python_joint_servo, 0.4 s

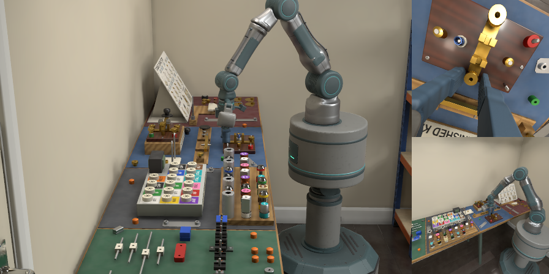R joints -19 28 116 -1 35 23, 486 150 799, 1 -1 -100, 5 100 -1, 31. Torso joints 63. Base. Camera 838 2544 1626, -11 -94 -32, -99 11 -1
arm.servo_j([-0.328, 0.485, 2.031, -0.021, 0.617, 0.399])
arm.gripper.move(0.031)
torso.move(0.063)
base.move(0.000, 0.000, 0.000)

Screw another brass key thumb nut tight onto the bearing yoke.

arm.servo_j([-0.292, 0.485, 2.036, -0.012, 0.610, 0.364])
arm.gripper.move(0.025)
base.move(0.000, 0.001, 0.004)
